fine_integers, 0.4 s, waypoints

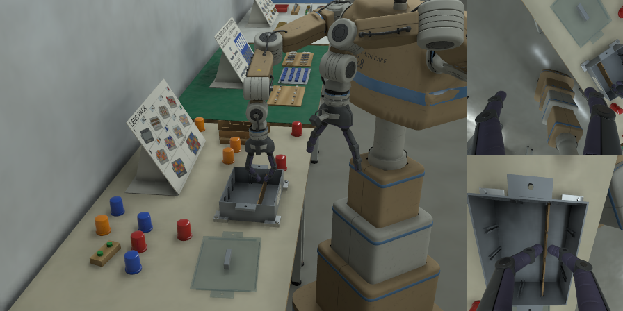R 422 -105 73, -4 3 -100, -82 58 5, 7, tips 0 -12 146, 0 12 146. L 402 249 307, 0 0 -100, 32 -95 0, 126, tips 0 75 146, 0 -74 147. Base. Camera 1103 1223 933, -36 -81 -46, -91 42 -4
42178,-10471,7347,14349,-27683,-740,736,0,-1218,14589,0,1179,14629,40179,24939,30680,30970,5062,-31,12610,0,7457,14601,0,-7407,14654,0,0,0

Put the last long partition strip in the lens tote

38245,-24235,8632,19941,-24139,-652,882,0,-1313,14586,0,1185,14646,40166,24809,30707,30991,5064,-23,12610,0,7458,14600,0,-7410,14652,-1,2,-2
